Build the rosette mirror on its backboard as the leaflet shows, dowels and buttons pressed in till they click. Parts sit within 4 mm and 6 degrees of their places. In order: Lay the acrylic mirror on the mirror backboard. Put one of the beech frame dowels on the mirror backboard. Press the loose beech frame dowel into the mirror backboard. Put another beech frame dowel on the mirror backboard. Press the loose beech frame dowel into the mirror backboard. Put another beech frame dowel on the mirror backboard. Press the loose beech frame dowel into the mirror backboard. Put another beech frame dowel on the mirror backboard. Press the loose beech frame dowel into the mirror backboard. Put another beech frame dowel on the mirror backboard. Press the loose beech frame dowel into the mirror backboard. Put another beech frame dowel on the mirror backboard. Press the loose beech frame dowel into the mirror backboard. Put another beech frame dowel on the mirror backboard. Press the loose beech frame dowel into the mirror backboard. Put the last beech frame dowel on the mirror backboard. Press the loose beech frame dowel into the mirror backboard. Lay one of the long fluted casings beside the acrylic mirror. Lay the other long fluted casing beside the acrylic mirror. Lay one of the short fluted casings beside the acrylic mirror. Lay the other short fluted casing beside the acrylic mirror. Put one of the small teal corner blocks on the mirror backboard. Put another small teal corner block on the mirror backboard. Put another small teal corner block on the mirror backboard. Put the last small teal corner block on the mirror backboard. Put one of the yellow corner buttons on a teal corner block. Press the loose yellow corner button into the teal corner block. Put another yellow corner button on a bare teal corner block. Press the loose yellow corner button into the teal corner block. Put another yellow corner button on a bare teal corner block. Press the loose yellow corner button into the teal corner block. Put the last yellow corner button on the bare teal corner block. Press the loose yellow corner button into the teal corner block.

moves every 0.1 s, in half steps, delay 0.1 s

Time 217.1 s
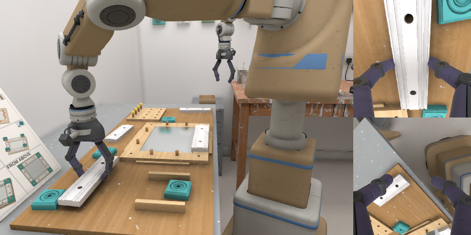C518 R557552559500600500565500424057t500463646i500536647e606463570 L442581392500600500402500519046t500531646i500468646e475482359

L514450578
L513470592498498499500
L514488598
L515496599500498500500
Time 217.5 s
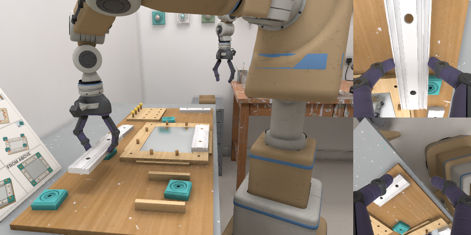C518 R557552559500600500565500424057t500463646i500536647e606463570 L445571407500600500402500518046t500531646i500468646e473478368

L517496600e492500586
L517496600502498501500e499500592
L515496599e505504594
L515498599
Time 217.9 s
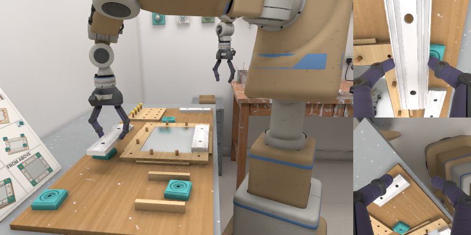C518 R557552559500600500565500424057t500463646i500536647e606463570 L448570429500600500401500516046t500531646i500468646e472478386

L515500599500498500500
L514504590
L514512578
L509518553501500503500
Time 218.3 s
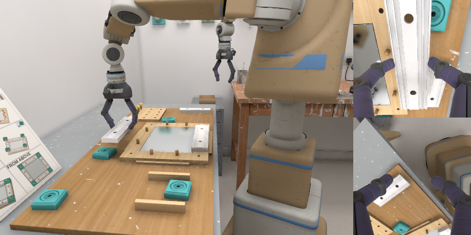C518 R557553560500600500565500424057t500463646i500536647e606463570 L451571450501600499401501515046t500531646i500468646e476480408

L506522527
L503512509
L503502499
hold
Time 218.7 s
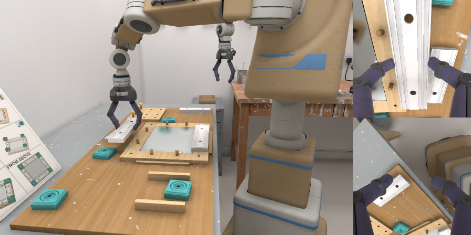C518 R557553560500600500565500424057t500463646i500536647e606463570 L452575459500600499401500515046t500531646i500468646e481485417

hold
hold
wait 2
L502498492
hold
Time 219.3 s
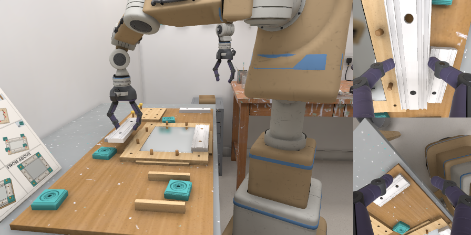C518 R557553560500600500565500424057t500463646i500536647e606463570 L452575459500600500401500515046t500531646i500468646e480484417

hold
hold
L511498497
L521498500
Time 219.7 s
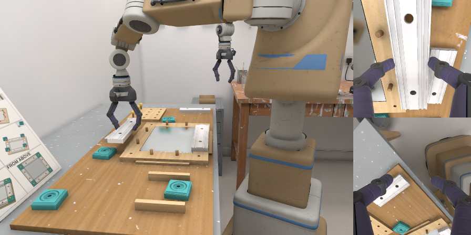C518 R557553560500600500565500424057t500463646i500536647e606463570 L452576458500600500401500515046t500531646i500468646e480484416

L532496504
L542498507
L546500506
L544502505501500498500
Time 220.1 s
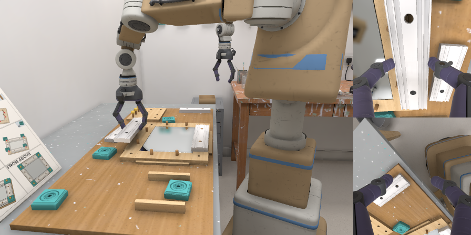C518 R557553560500600500565500424057t500463646i500536647e606463570 L458576460499600500401499515046t500531646i500468646e479484414

L534504504
L520506502
L511506499
L505506497
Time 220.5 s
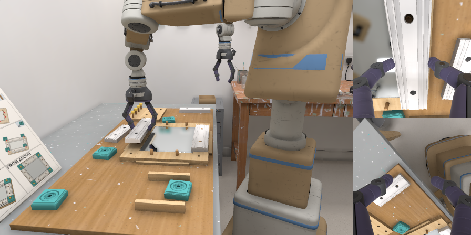C518 R557553560500600500565500424057t500463646i500536647e606463570 L465577461500600500401500515046t500531646i500468646e479485414

L501508496
L501510496
L503512497
L501516496
